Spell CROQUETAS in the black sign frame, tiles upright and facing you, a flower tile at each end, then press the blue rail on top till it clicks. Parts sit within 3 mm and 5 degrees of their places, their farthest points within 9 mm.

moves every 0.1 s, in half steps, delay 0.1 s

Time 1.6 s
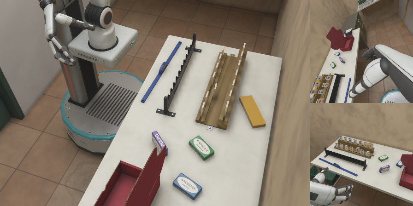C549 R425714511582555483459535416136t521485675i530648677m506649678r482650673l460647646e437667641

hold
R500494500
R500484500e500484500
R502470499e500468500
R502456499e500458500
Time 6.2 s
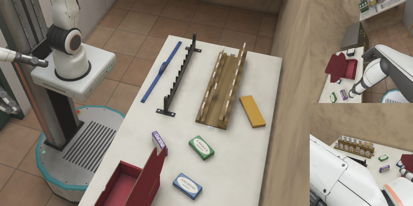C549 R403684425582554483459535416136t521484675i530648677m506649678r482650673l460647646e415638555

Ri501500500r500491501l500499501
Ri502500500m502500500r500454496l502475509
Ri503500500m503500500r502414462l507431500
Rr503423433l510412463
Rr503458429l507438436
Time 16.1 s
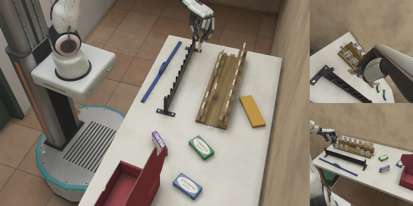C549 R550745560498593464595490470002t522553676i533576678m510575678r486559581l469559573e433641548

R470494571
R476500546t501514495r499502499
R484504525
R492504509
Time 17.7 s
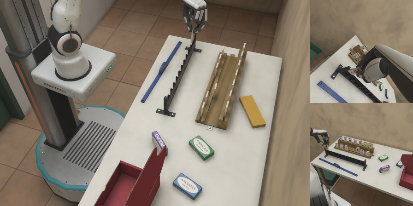C549 R544746575497594465596493472002t522553676i533576678m510575678r485561580l469559572e433642552

R499508498
R501508498
R501508498
R499508498
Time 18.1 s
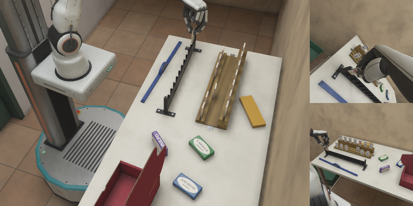C549 R545748576497594465596494473002t522553676i533576678m510575678r485561580l469559572e434643553

R498508499
R496508499
R496508499
R498508499
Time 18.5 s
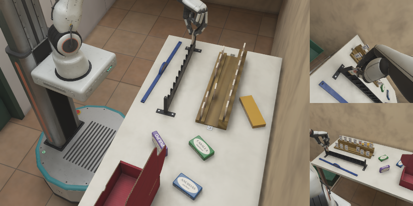C549 R545750576497594466596494473002t522553676i533576678m510575678r485561580l469559572e434643553

R498510499
R498510499
R498508499
R499508498
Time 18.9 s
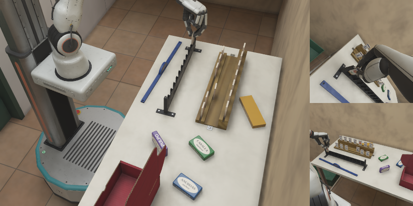C549 R544753576497594466596494473002t522553676i533576678m510575678r485561580l469559572e435644554

R499508498
R498508499
R498508499
R498508501
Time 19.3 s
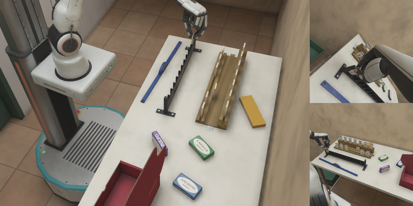C549 R544755576497594466596494473002t522553676i533576678m510575678r485561580l469559572e436644554

R498508499
R498508499
R498508499
R498508501
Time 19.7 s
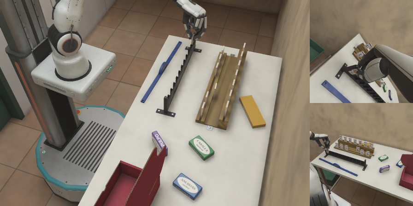C549 R544757575497594465596494473002t522553676i533576678m510575678r485561580l469559572e437644555

R498506501
hold
hold
R498498499
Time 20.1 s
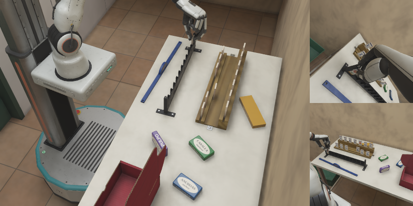C549 R544759576497594465596494473002t522553676i533576678m510575678r485561580l469559572e437645555

hold
R498500499t500507498i499497499m499496499
Rt499500500i500499500m500499500
Rt500499500i500501500m500501500
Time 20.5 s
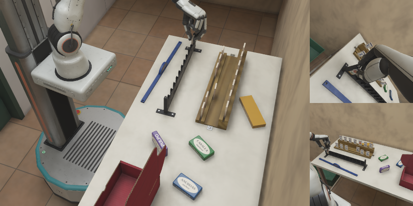C549 R544759576497594466596494473002t522552676i533576678m509575678r485561580l469559572e437645555

R498500499t500499500i500502500m500502500
R498492499t500498499i500502499m500503499
R499476498t500498500i500503500
R504458486t500492500i500510500m500511500r500497504l501498503
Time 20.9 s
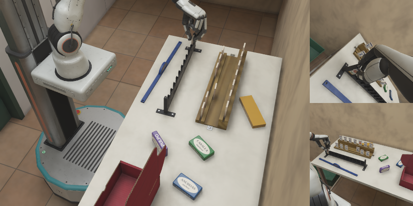C549 R544757576497594465596494473008t521549676i533579678m509578678r485561580l469559572e437644555

R510446464t500491500i500512500m500513500r501496505l501496505
R517444437t500494500r500499507l501497508
R521452415r500499504l500499504
R523464400499502498500r500500503l501500503
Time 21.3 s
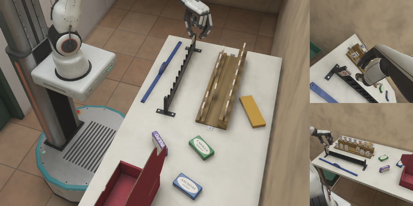C549 R548747566497594466596494473027t521542676i533590678m509590678r486558586l469556579e434642550

R522474394r500500503l501500502
R519482393r500500503
R518488389r500500503l500500503
R516490389499502498500r500500503
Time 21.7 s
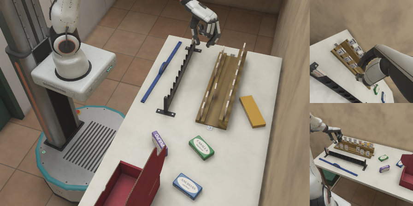C549 R553742540496594466596494473028t521542676i533591678m509591678r486558590l470556582e431639541

R514494390r500500503l500500503
R514498390497502497500l501500502
R514500390497502497500r500499502
R514502390
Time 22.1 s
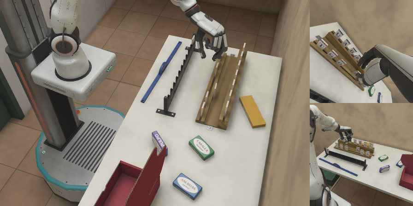C549 R557742516497594466595493471028t521542676i533591678m509591678r486558593l470555585e431639535

R514504388
R514504390497502497500
R517504391
R519506391
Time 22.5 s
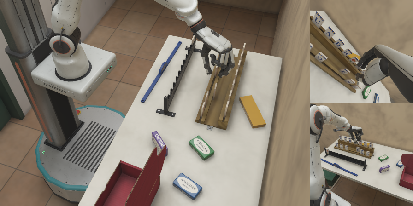C549 R560743495497594466595492470028t521542676i533591678m509591678r486557594l470555585e434640531

R521506390499502498500
R522508394
R523510404497502497500
R520510426
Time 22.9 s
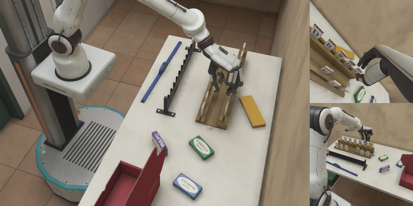C549 R566746470497594466595492469028t521542676i533591678m509591678r486557594l470555585e443645522

R515508452
R508504477
R502502493
hold
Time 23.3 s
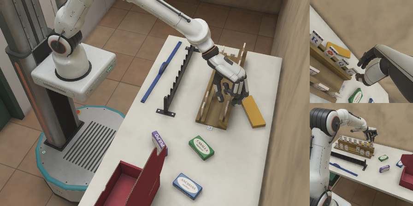C549 R568747463497594465595492469028t521542676i533591678m509591678r486557594l470555585e446647519

hold
hold
hold
hold
R498498501
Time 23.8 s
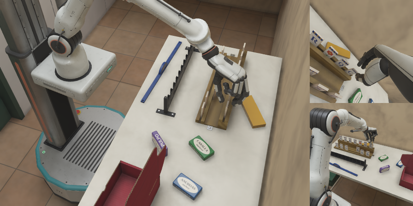C549 R569747463498594465595491469028t521542676i533591678m509591678r486557594l470555585e446647519

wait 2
R499506502t500502500i500498500m499498500
R499514502t500504500i500496500m499495500
R498526501i500496500
R498530501t500504500i500496500m500496500
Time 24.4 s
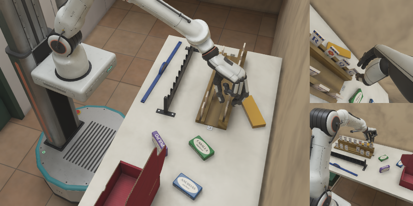C549 R569749463498594465595491469024t522543676i533589678m509589678r486557594l470555585e446648519

R498526501t500503500i500496500m500496500
R498516501502500499500t500503500i500495500m500496500
R498506499t500503500i500495500m500496500
Rt500503500i500495500m500495500
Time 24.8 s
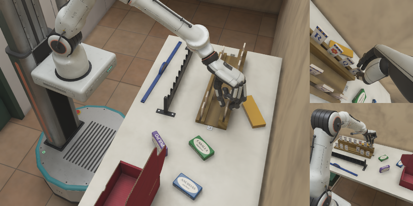C549 R569754463497594465595491469015t522548676i533584678m509583678r486557594l470555585e448649519

Rt500503500i500495500m500496500
Rt499504500i500495500m500495500
R498492501i500495500m500495500
R496486501t500501500i500495500m500495500
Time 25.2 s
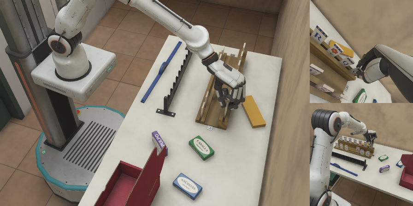C549 R569755463497594466595491469006t522551676i534578678m509578678r486557594l470555585e449649518

R496476501t500503499i500498499m500499499
R496470501t501510497i499497498m500498498r500501497l500501497
R493468510t501516495i498496497m500497497r500500496l501500496
R486472525t502515495i498494498m500494497r500500496l501501496
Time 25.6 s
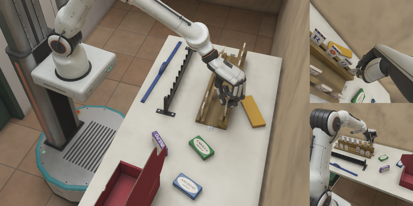C549 R569750464498594466595491469003t521552676i534576678m509577678r486557592l470556583e446647520

R478474554i498493498r500500496l501501496
R471476579m499493497r500500496l501501496
R467480597t501513496i499492497r500501496
R469486602r500501496l500501497
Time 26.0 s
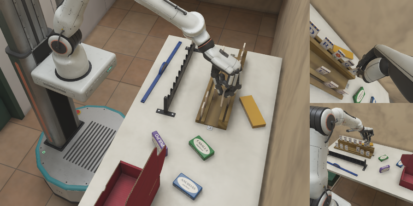C549 R565745474498594465595491469002t522553676i533576678m509577677r486557588l470557579e440644524

R471490604r500501496l500501497
R473492603
R474494605r499501496l500501497
R474496605
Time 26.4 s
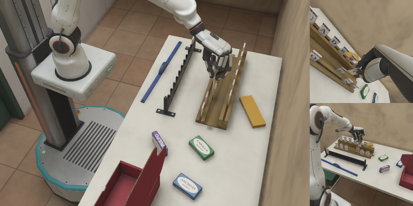C549 R558742499498594465594490469002t521553676i534575678m509576677r486558583l470558575e432639532

R474496607
R476498607501500502500r500502499l500501499
R476500607
R476500605
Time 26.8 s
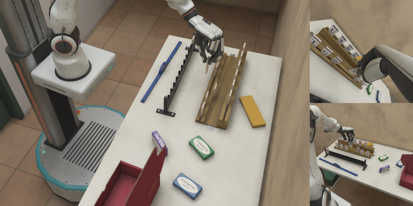C549 R554742519498593464595490469002t521553676i534575678m509576677r486559580l469559573e429638536

R474500605
R473502603
R472504606
R471504602
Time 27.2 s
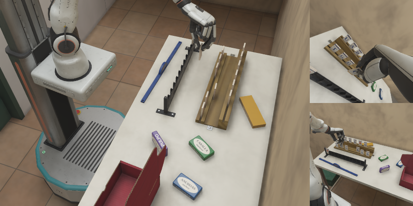C549 R549742541498593464595490469002t521553676i534575678m509576677r486560580l469560573e428638542

R468506592
R471508579
R477510557
R485508534
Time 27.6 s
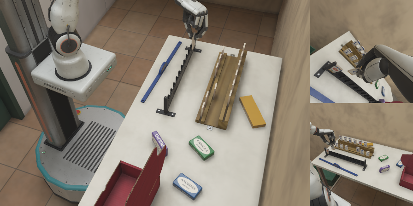C549 R542744563498593464595490469002t521553676i534575678m509576677r486560580l469560573e428639548

R491506513
R497504503
hold
hold
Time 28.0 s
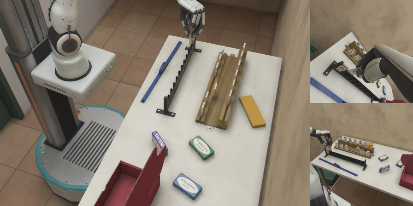C549 R541745566498593464595490469002t521553676i534575678m508576677r486560580l469560573e428640548

hold
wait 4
R499498496
hold
hold
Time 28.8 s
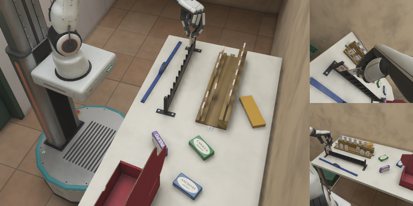C549 R541745566498593465595491469002t521553676i534575678m509576677r486560580l469560573e428640548

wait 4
R498500501
R499502502500502500500
R499504502501504502500
R501504504
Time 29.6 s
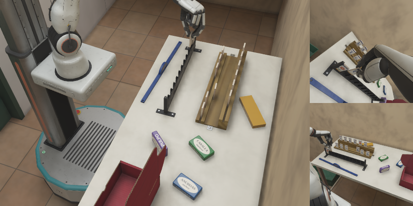C549 R541746566497593465594491468002t521553676i534575678m508576677r486560580l469560573e429640549

R501506502500502500500
R498508501
R499508498
R501506498t502514495r499501499
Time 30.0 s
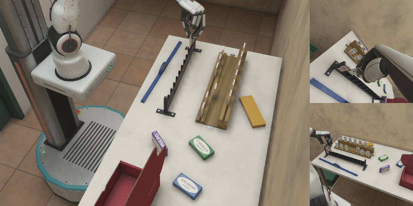C549 R541748567496593465594491467002t521553676i534575678m509576677r486560580l469560573e430641550

R501508498
R499508498
R498508499
R496508499
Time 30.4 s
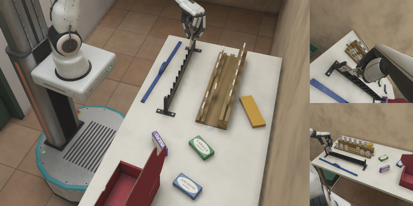C549 R541750567496593465594491467002t522553676i534575678m508576677r485561579l469560572e432641550

R496510499
R498508499
R499508498
R499508498
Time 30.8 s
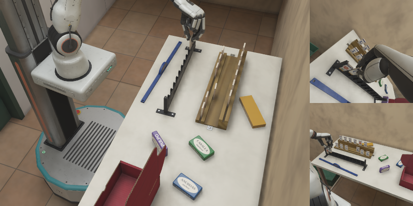C549 R541752567496593465594491467002t522553676i534575678m508576677r485561579l469560572e432641551

R498508499
R498508499
R498508499
R498508499
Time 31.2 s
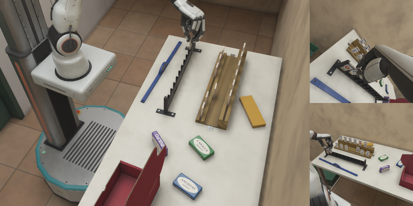C549 R541754567496593465594491467002t522553676i534575678m508576677r485561579l469560572e433642551

R498508499
R498508501
R498510501
R498510499
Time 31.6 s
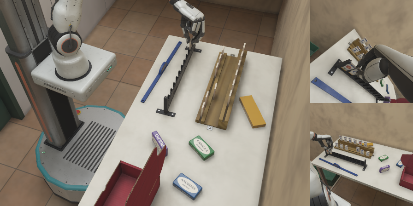C549 R541756567496593465594491467002t522553676i534575678m508576677r485561579l469560572e434642552

R498508499
R498508499
R498506499
hold
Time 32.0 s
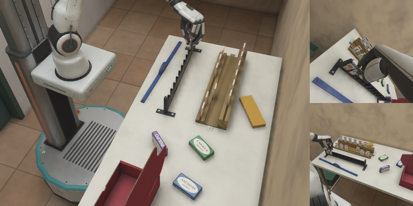C549 R541759567496593465594491467002t522553676i534576678m508576677r485561579l469560572e435643552

hold
hold
R500500500t501507498i499496499m500497499
Rt499500500i500499500m500499500
R498500499t500499500i500501500m500501500
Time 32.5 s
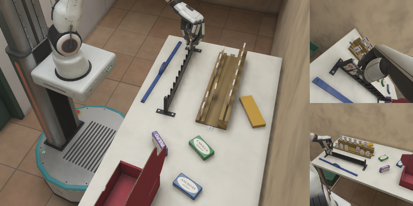C549 R541759567496593465594491467003t521552676i534576678m509577678r485561579l469560572e435643552

R498496499t500499500i500502500m500502500
R498482499t500499500i500503500m500503500
R499464496t500498500i500503500m500503500
R505446488t500491500i500511500m500510500r500498505l501497503
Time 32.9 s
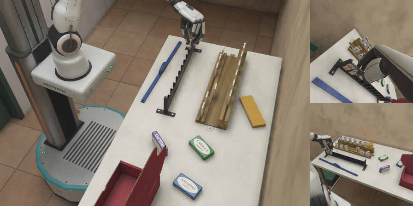C549 R541757567496593465594491467007t521551676i534578678m509579678r485561579l469560572e435643552

R514438475t500491500i500512500m500511500l500498504
R529442450t500494500r500498510l501497508
R542456430500498500500r500499507l501499505
R553472416r500500505
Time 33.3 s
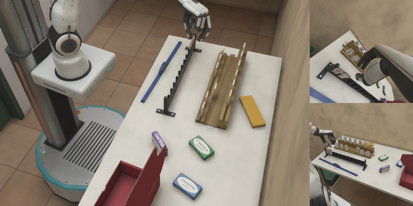C549 R547744557496594465594492467027t521542676i534590678m509590678r486558589l469556580e431640547

R558482411r500500503l500500502
R559490408499498498500r500500503l500500502
R561494408l500500502
R562500410r500499502l501500502
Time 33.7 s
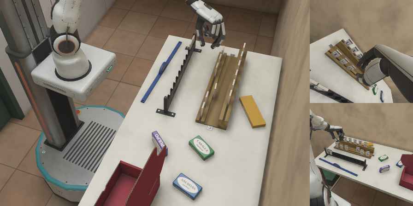C549 R561742538496594465595492468027t521542676i534591678m509590678r486558592l469556582e437642542

R562504412499498496500r500499502l501500502
R566506410
R565508413499498496500l501499501
R563512422
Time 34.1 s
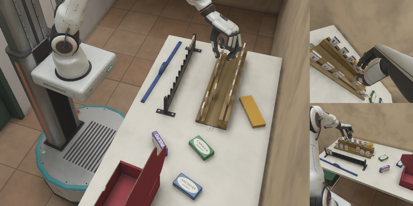C549 R575743518496594465595492469027t521542676i534591678m509590678r486557594l470556584e448647537

R556514434499498496500
R539514456
R523514477
R509508493
